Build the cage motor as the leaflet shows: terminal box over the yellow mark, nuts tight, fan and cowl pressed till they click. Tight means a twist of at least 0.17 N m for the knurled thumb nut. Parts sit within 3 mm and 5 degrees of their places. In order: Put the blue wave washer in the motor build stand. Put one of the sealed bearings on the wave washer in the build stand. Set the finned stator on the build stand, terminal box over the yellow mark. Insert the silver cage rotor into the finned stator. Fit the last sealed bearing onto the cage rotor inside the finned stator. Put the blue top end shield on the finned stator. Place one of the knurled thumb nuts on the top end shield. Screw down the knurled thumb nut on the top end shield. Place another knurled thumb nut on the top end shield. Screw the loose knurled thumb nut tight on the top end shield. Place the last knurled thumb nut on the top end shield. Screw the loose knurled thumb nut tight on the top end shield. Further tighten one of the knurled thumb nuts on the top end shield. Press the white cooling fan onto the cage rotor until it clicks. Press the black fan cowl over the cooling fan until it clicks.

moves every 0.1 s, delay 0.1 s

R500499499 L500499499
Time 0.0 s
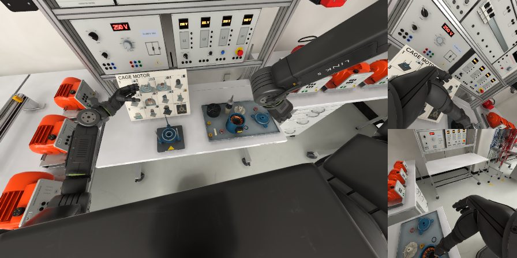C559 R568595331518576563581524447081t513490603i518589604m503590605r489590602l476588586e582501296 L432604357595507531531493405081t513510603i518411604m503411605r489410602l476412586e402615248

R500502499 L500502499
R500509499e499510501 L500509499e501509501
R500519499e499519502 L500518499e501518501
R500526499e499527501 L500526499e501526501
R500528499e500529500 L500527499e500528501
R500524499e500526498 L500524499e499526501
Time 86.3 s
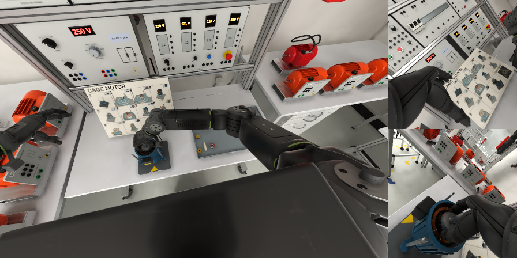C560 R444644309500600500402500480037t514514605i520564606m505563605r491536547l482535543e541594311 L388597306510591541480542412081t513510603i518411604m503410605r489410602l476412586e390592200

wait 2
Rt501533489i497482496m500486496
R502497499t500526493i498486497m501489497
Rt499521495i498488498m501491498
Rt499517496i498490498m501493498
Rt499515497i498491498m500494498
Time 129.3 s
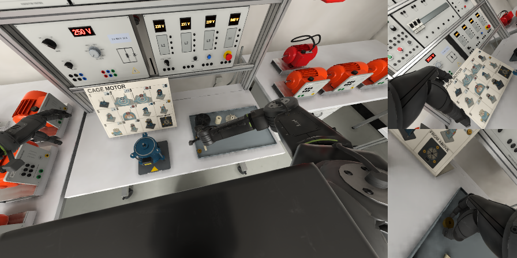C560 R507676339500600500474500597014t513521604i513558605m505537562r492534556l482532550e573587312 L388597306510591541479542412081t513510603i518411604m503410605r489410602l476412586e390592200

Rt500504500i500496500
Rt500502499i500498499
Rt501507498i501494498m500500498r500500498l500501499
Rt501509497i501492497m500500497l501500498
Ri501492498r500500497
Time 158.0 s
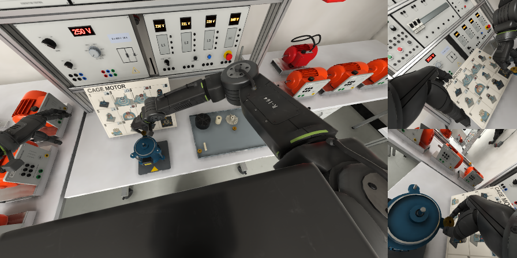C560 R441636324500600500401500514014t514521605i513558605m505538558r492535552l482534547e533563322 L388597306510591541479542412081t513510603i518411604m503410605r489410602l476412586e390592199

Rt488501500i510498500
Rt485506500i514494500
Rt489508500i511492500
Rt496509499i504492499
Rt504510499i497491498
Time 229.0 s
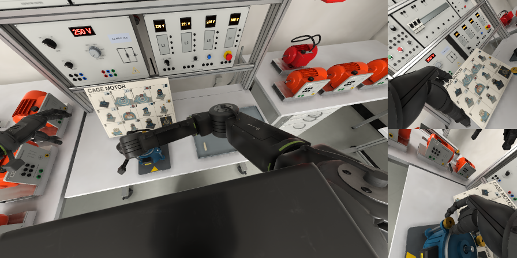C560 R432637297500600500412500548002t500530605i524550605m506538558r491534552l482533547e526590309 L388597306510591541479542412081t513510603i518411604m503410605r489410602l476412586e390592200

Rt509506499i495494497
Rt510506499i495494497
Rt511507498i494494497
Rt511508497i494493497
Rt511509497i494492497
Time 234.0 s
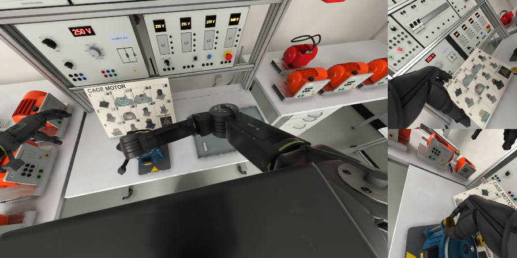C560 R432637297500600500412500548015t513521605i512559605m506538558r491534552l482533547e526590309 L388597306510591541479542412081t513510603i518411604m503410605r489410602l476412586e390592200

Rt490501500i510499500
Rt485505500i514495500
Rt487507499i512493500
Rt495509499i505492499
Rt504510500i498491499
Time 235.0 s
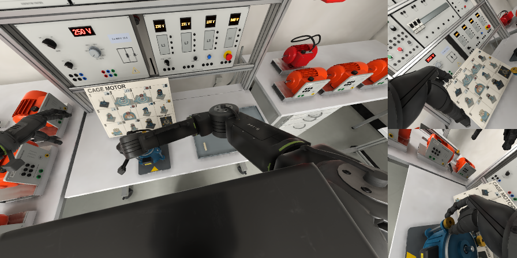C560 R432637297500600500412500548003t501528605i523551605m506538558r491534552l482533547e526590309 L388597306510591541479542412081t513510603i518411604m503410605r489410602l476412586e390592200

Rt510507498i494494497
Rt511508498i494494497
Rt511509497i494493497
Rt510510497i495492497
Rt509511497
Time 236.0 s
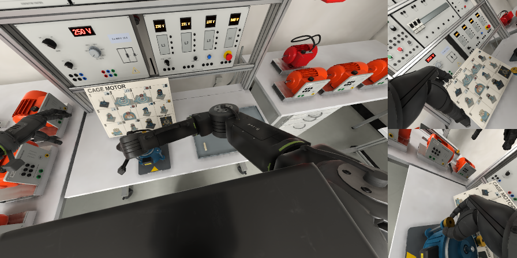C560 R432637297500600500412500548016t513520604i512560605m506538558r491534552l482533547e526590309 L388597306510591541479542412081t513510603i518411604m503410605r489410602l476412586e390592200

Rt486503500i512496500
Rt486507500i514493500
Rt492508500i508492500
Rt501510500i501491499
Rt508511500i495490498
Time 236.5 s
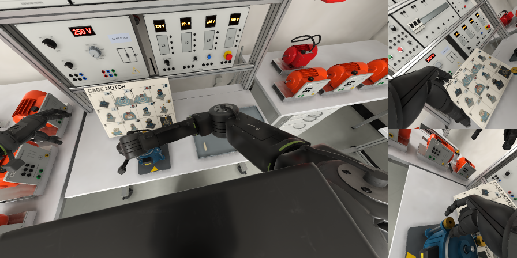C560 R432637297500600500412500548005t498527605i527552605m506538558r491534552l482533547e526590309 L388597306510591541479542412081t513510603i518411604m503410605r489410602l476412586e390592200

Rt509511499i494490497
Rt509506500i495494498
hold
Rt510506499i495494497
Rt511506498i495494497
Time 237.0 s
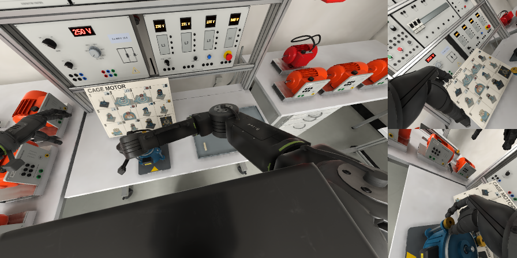C560 R432637297500600500412500548004t501528605i523551605m506538558r491534552l482533547e526590309 L388597306510591541479542412081t513510603i518411604m503410605r489410602l476412586e390592200

Rt511507498i494494497
Rt511508497i494493497
Rt511509497i495492497
hold
Rt508511497i498491498
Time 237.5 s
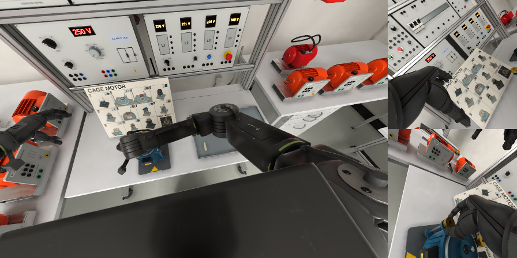C560 R432637297500600500412500548010t510524605i514555605m506538558r491534552l482533547e526590309 L388597306510591541479542412081t513510603i518411604m503410605r489410602l476412586e390592200

Rt504499500i498503500
Rt503496500i499505500
R501499499t500496500
Rt494498500i504502500
Rt488502500i510498500
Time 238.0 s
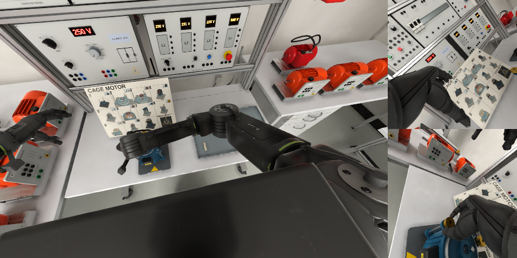C560 R432637297500600500412500548016t512520605i513560605m506538558r491534552l482533547e526590309 L388597306510591541479542412081t513510603i518411604m503410605r489410602l476412586e390592200

Rt485506500i513494500
Rt489508500i510493500
Rt497509499i504492499
Rt505511499i497491498
Rt509511499i494489497
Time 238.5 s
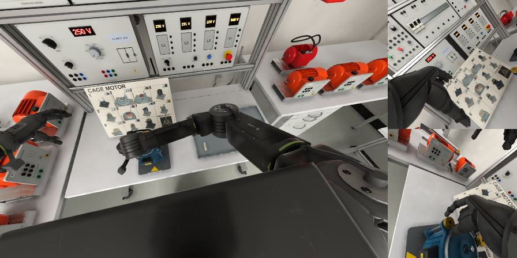C560 R432637297500600500412500548002t499529605i525550605m506538558r491534552l482533547e526590309 L388597306510591541479542412081t513510603i518411604m503410605r489410602l476412586e390592200

Rt509506500i495493498
Rt509505500
Rt510505500i496494498
Rt510506499i495494498
Rt511507498i494494497
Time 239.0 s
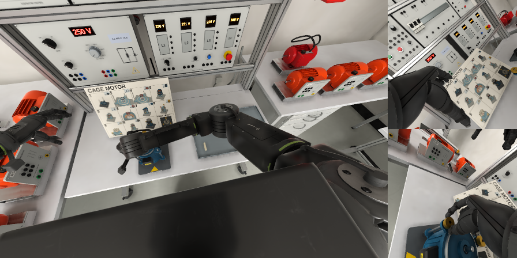C560 R432637297500600500412500548004t502528605i522552605m506538558r491534552l482533547e526590309 L388597306510591541479542412081t513510603i518411604m503410605r489410602l476412586e390592200

Rt511507497i494493497
Rt511509497i494492497
Rt510510497
Rt509511497
Rt504500500i498502500
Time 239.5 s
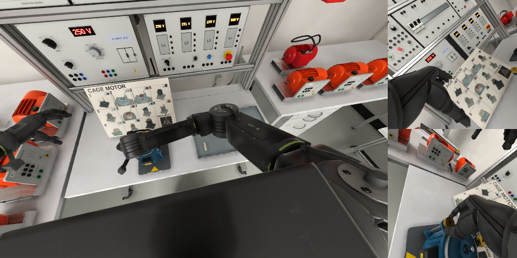C560 R432637297500600500412500548010t510524605i514555605m506538558r491534552l482533547e526590309 L388597306510591541479542412081t513510603i518411604m503410605r489410602l476412586e390592200

Rt503497500i498505500
Rt502496500i499505500
Rt497497500i502503500
Rt490500500i508500500
Rt486504500i513496500
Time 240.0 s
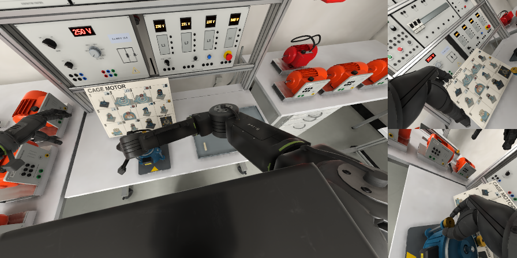C560 R432637297500600500412500548016t509520605i515560605m506538558r491534552l482533547e526590309 L388597306510591541479542412081t513510603i518411604m503410605r489410602l476412586e390592200

Rt487507499i513493500
Rt494508499i507492499
Rt502510499i499491498
Rt508511500i494489498
Rt510508500i494492498
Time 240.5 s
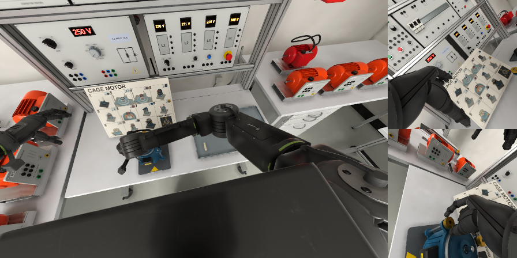C560 R432637297500600500412500548002t500529605i525550604m506538558r491534552l482533547e526590309 L388597306510591541479542412081t513510603i518411604m503410605r489410602l476412586e390592200

Rt509506500
hold
Rt509506499i495494498
Rt510507498i494494497
Rt511507498i493494497
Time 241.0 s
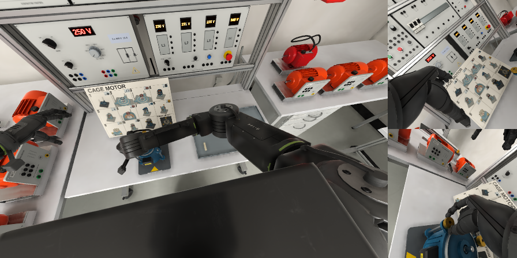C560 R432637297500600500412500548006t503527605i521552605m506538558r491534552l482533547e526590309 L388597306510591541479542412081t513510603i518411604m503410605r489410602l476412586e390592200

Rt511508497i494493497
Rt511510497i495492497
hold
Rt505500500i498501500
Rt503498499i499503500
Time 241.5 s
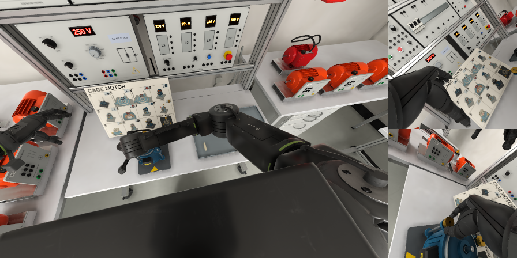C560 R432637297500600500412500548011t511524605i513556605m506538558r491534552l482533547e526590309 L388597306510591541479542412081t513510603i518411604m503410605r489410602l476412586e390592200

Rt502496499i499505500
R501500499t500497500i501504500
Rt493499500i506502500
Rt487503500i512497500
Rt485507500i513493500
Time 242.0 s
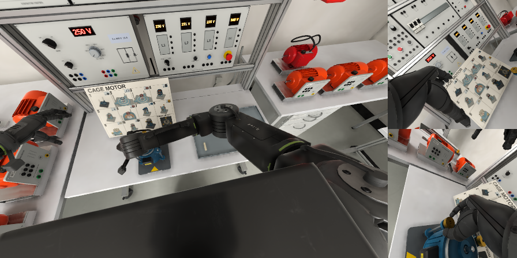C560 R432637297500600500412500548016t507521605i518560605m506538558r491534552l482533547e526590309 L388597306510591541479542412081t513510603i518411604m503410605r489410602l476412586e390592200

Rt490508500i509492500
Rt498509500i501492499
Rt506511499i496490498
Rt509511499i494489497
Rt509506500i495493498
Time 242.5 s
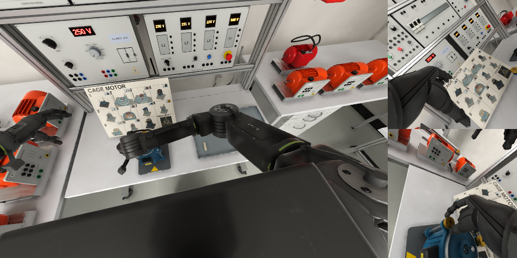C560 R432637298500600500412500548001t500530605i525550605m506538558r491534552l482533547e526590309 L388597306510591541479542412081t513510603i518411604m503410605r489410602l476412586e390592200

Rt509505500
Rt509505499i495494497
Rt510506498i495494497
Rt510507498i495493497
Rt510508497i495493497
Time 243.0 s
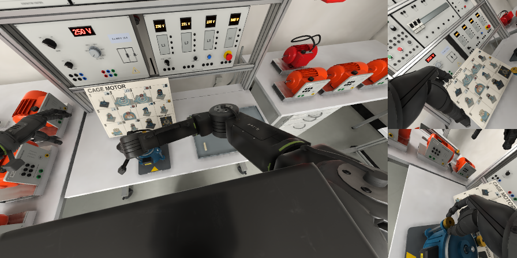C560 R432637297500600500412500548007t504526605i520553605m506538558r491534552l482533547e526590309 L388597306510591541479542412081t513510603i518411604m503410605r489410602l476412586e390592200

Rt510509497i495492497
Rt509510497i495492497
Rt508510497
Rt503499500i498502500
Rt501496500i499505500
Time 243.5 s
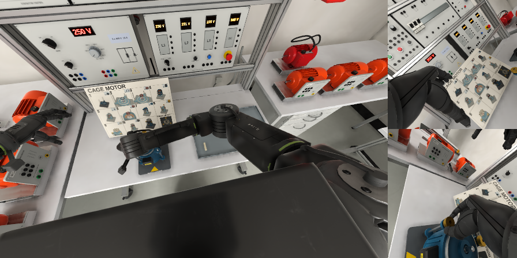C560 R433637297500600500412500548011t511523605i513556605m506538558r491534552l482533547e526590309 L388597306510591541479542412081t513510603i518411604m503410605r489410602l476412586e390592200

Rt500496500i500505500
Rt496498500i505503500
Rt490501500i510499500
Rt487505500i513495500
Rt489507499i511493500
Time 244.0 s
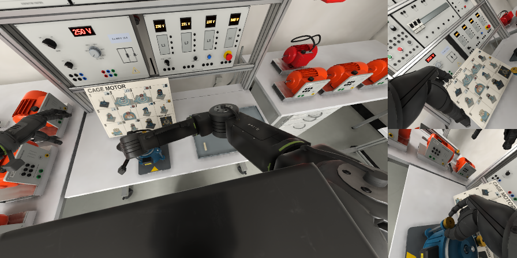C560 R432637297500600500412500548014t503521605i522558605m506538558r491534552l482533547e526590309 L388597306510591541479542412081t513510603i518411604m503410605r489410602l476412586e390592200

Rt495508500i504492500
Rt501510499i497490499
Rt508511499i494489497
Rt510507500i495492498
hold
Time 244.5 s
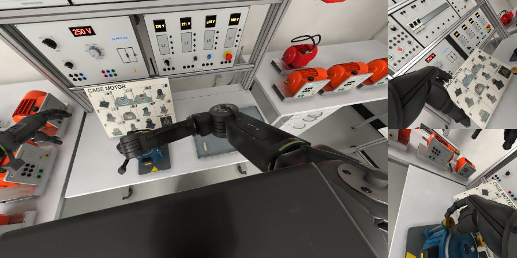C560 R432637297500600500412500548002t500529605i524550605m506538558r491534552l482533547e526590309 L388597306510591541479542412081t513510603i518411604m503410605r489410602l476412586e390592200

Ri496494498
hold
Ri496493497
Rt508507499i496493497
hold
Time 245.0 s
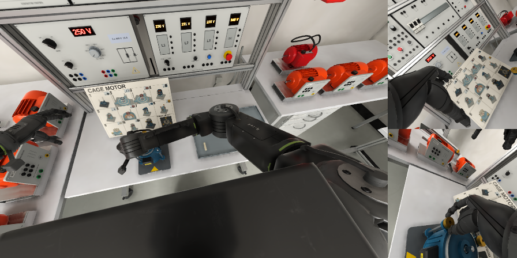C560 R432637297500600500412500548004t502528605i523552605m506538558r491534552l482533547e526590309 L388597306510591541479542412081t513510603i518411604m503410605r489410602l476412586e390592200

hold
Rt508507499i497493498
Rt500500499i499501500
Rt498498500i501503500
Rt497497500i503504500
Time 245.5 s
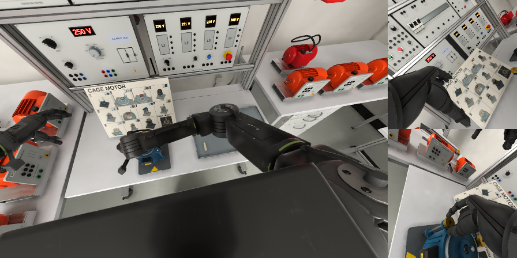C560 R432637297500600500412500548007t502526605i521554605m506538558r491534552l482533547e526590309 L388597306510591541479542412081t513510603i518411604m503410605r489410602l476412586e390592200

Ri503502500
Rt497499500i504500500
Rt496501500i503498500
Rt496503500i503497500
Rt498504499i501496499
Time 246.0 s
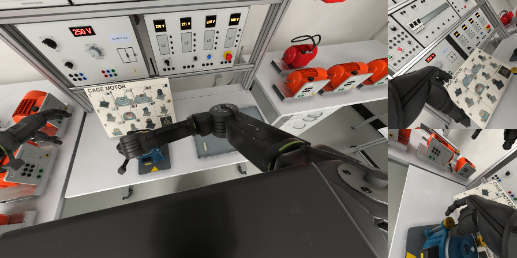C560 R432637297500600500412500548008t498525605i527554605m506538558r491534552l482533547e526590309 L388597306510591541479542412081t513510603i518411604m503410605r489410602l476412586e390592200

Rt503507500i497494499
Rt507510500i494491498
Rt509510499i494490497
Rt509506500i496493498
hold
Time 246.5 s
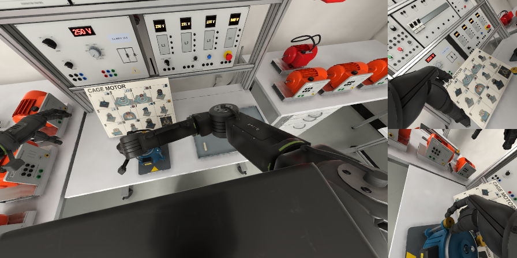C560 R432637297500600500412500548001t500530605i524550605m506538558r491534552l482533547e526590309 L388597306510591541479542412081t513510603i518411604m503410605r489410602l476412586e390592200

hold
hold
hold
hold
Ri496493498
hold
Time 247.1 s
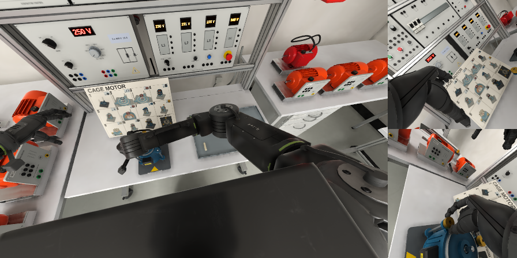C560 R432637297500600500412500548002t501529605i524551605m506538558r491534552l482533547e526590309 L388597306510591541479542412081t513510603i518411604m503410605r489410602l476412586e390592200

hold
Rt504507499i498494498
Rt499501500i501499499
Rt496498500i504503500
Rt498496500i503504500
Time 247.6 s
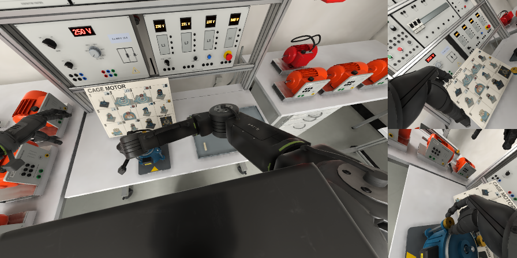C560 R432637297500600500412500548004t500528605i524552605m506538558r491534552l482533547e526590309 L388597306510591541479542412081t513510603i518411604m503410605r489410602l476412586e390592200

Rt503494500i498506500
Rt508493500i491506500
Rt512493500i488505500
Rt499501500i501499500
Rt502499500i499500500m500499502r500500501
